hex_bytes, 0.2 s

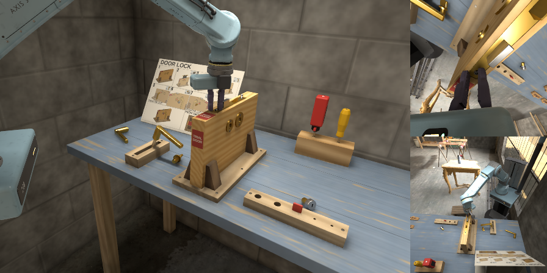R 48 247 740, 1 100 2, 96 -1 30, 16. Base. Camera 486, 2 42 91, 100 -5 0

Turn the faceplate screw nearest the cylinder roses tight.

8008117A2800800800C63800800800
